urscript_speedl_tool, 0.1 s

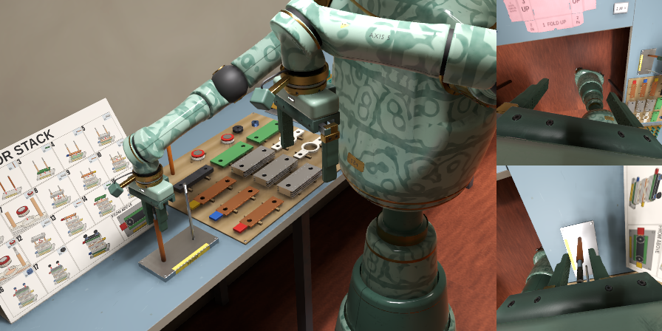R -292 937 1235, -1 100 -1, -75 0 66, 35. L 50 541 860, 0 100 0, -48 0 88, 110. Base. Camera 1068, -4 54 84, 100 8 0

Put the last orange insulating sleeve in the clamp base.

speedl(in_tool([-0.139, 0.053, -0.104, 0.00, 0.00, 0.00]), a=5) # right
rq_move(175) # right
speedl(in_tool([0.000, 0.000, 0.000, 0.00, 0.00, 0.00]), a=5) # left
rq_move(0) # left
set_base([0.000, 0.000, 0.00])
